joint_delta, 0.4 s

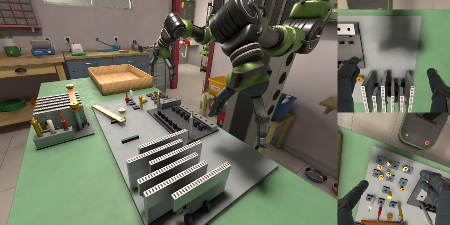R joints -14 -12 113 -39 -91 -106, 406 -212 134, 0 0 -100, -42 91 0, 100, tips 0 -59 146, 12 58 147, -12 58 147. L joints 0 2 99 -40 -96 -101, 484 290 141, 0 0 -100, 9 100 0, 126, tips 0 75 145, 12 -74 147, -12 -74 147. Torso joints 824. Base. Camera 804 479 348, -48 -74 -47, -85 53 2

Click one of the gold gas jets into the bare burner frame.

R496505493500501503497t500504500i500496500m500496500 L508502503500498494500t500496500i500504500m500504500 B500500500
